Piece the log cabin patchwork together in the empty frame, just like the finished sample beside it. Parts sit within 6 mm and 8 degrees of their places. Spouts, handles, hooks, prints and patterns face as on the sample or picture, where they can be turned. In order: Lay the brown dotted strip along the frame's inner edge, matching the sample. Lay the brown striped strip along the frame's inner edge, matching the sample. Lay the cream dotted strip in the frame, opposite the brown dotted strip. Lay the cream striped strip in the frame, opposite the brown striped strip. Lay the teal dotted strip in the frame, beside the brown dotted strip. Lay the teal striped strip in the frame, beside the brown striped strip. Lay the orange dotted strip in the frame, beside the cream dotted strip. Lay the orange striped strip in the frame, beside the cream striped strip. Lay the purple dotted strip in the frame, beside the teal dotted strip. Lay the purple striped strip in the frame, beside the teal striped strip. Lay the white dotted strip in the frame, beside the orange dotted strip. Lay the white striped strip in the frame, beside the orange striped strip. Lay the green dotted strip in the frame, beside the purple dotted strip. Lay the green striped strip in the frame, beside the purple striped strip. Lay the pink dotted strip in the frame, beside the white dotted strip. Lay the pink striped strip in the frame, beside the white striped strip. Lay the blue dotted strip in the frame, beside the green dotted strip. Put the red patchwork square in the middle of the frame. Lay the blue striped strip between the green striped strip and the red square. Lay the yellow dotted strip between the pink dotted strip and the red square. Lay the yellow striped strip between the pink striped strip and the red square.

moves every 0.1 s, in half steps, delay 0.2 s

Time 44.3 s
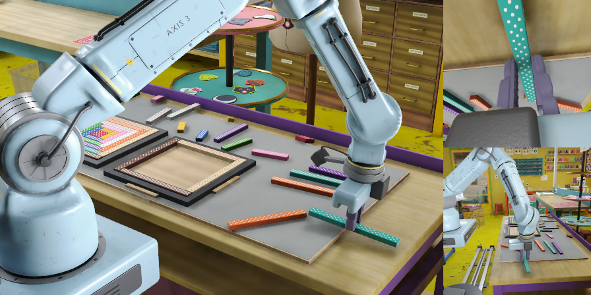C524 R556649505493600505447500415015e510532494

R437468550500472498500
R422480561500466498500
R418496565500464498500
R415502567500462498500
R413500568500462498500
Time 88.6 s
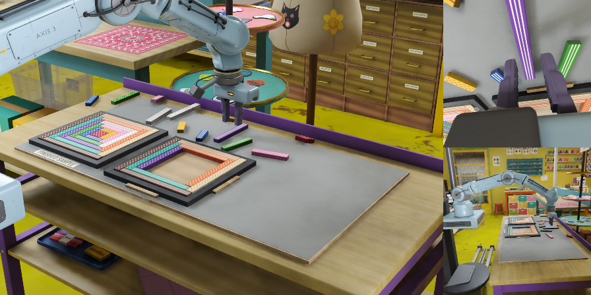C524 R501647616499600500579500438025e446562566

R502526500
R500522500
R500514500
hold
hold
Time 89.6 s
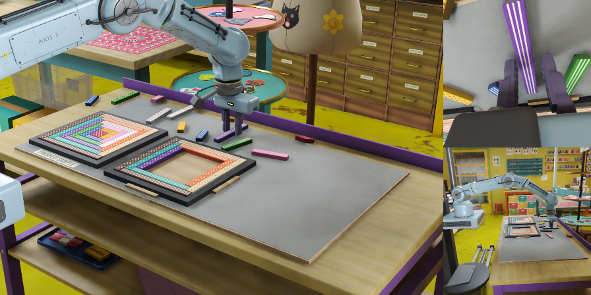C524 R501654616499600500579500438017e447566567

hold
hold
R500492500
R500476500
R498466496500504500500
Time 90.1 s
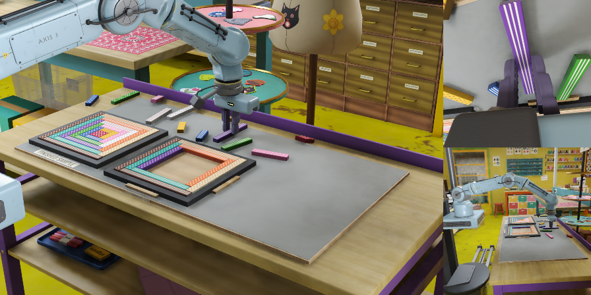C524 R501653616499600500579501438015e447566567

R493468486500510500500
R484470469498522500500
R473468448498538500500
R462472431498552498500
R457484417498560498500
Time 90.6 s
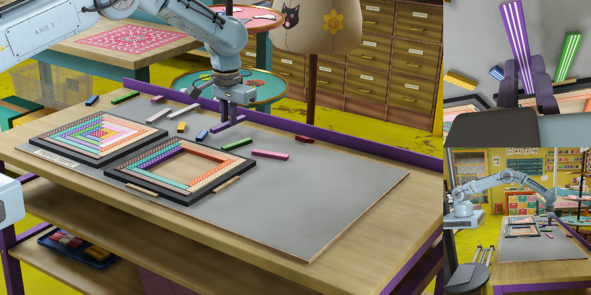C524 R499645611500600499570500429015e444552564

R454496413500564498500
R454500411500566498500
R454500409498566496500
R452500411498566496500
R452502413500566498500
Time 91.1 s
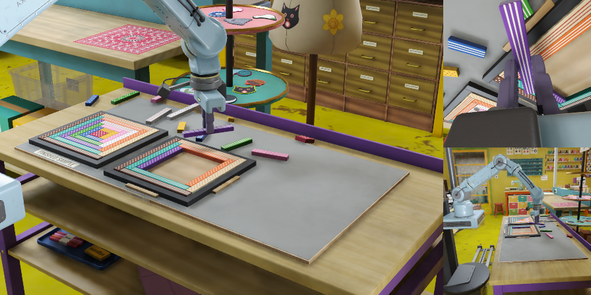C524 R487642588502600498518498402015e436532557

R454502411500566498500
R457508417500562496500
R461514425500556496500
R468518438500546498500
R479516457500532498500
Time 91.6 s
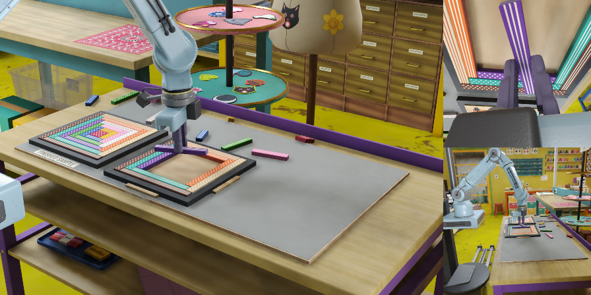C524 R474643564504600497458499409015e430523553

R488510475500518498500
hold
R498500498
hold
hold
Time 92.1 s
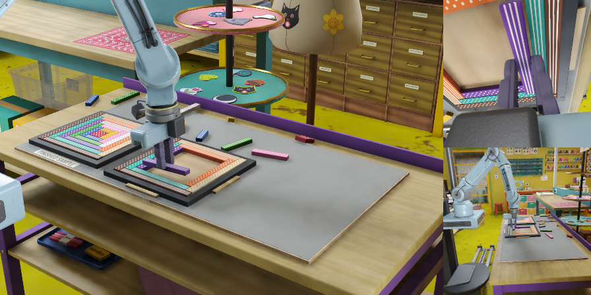C524 R470646556505600496440500420015e431522552

R502512500498500500500
R502520498
R500518500
R498508500500502500500
R496504502
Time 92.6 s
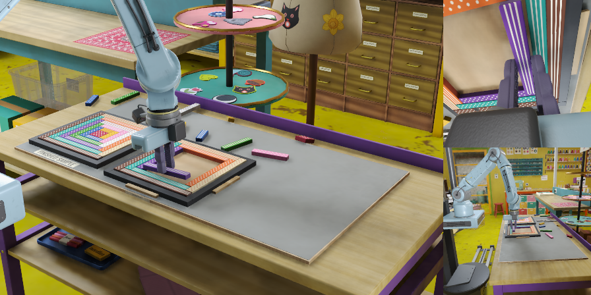C524 R470649556505600495440499420015e432525553

R496502504502500502500
R498504502504500506500
R500506500505500508500
R502506498505500508500
R502502496504500504500
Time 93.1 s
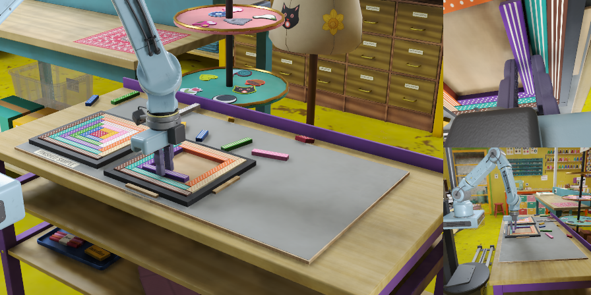C524 R469650556501600497439498421015e434525551

R500500496
R498500498502500500500
hold
hold
hold
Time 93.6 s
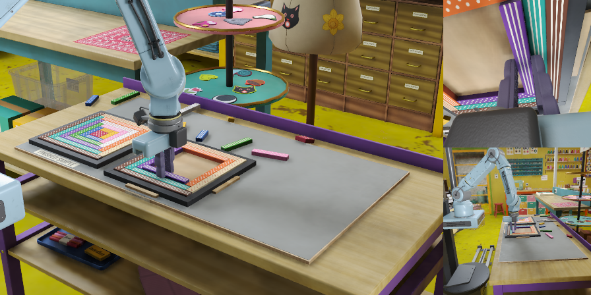C524 R470651555499600499439499421015e436525548

R500500502500500500510
R502500502
hold
hold
hold
hold
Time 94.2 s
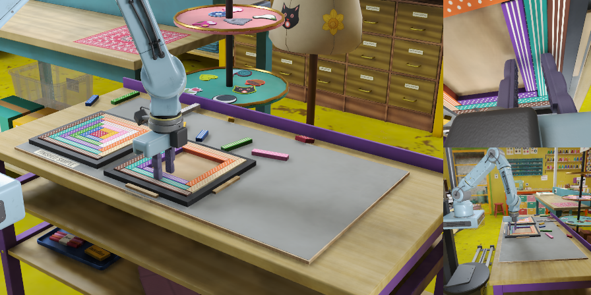C524 R470651556499600499439499421025e436526548

hold
R500484500
R500472502500498500500
R499474516500492500500
R500484536500484500500
R502488564500470500500
R502490586502460498500
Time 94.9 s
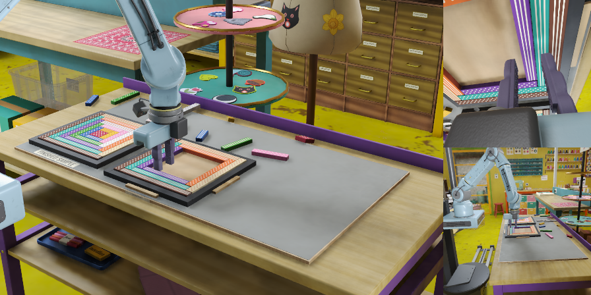C524 R470646560499600499444499417025e433523549

R501496600502454498500
R499500604502452498500
R501500604502452498500
R501500602502452498500
R501500604500450498500e500530534
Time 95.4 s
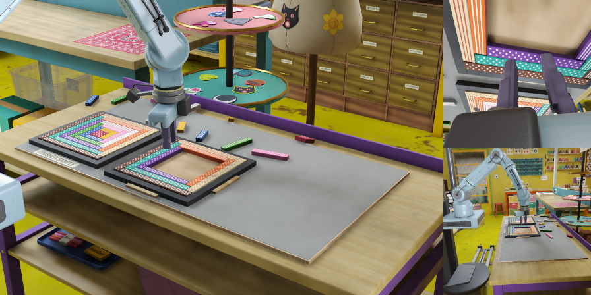C524 R470645586500600501484501401025e429527560

R501500604500450498500
R503500604502452496500
R501500604502452496500
R499500604502452496500
R501500602502452498500
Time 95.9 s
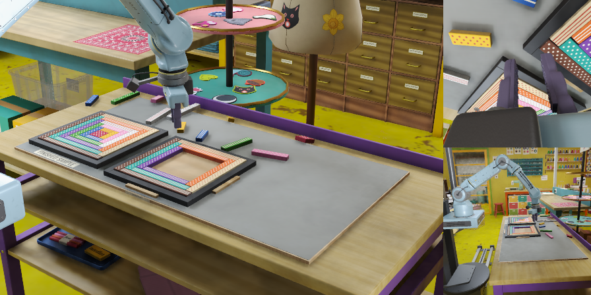C524 R470645615502600503531502405025e429537570

R501502602500452498500
R501504600500454496500
R500508594502456496500
R503510580502462496500
R502510560500472496500
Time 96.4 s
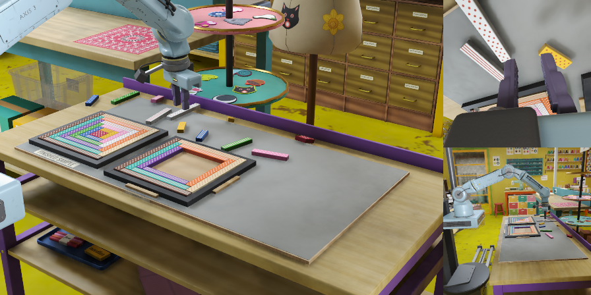C524 R470645642502600504569501428025e429555581

R499508540500482498500
R501504518
R502502506502498500500
R500500500
hold
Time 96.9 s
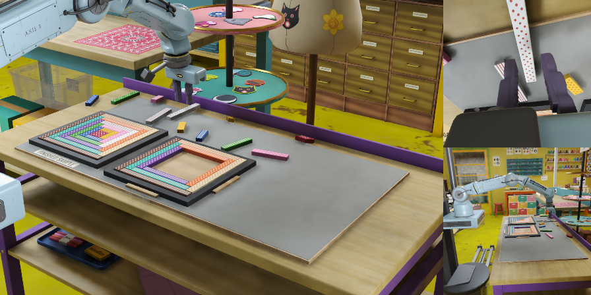C524 R470647652503600505580501439025e428565585

hold
R500506500
R500516500
R502524500
R502526502498500498500
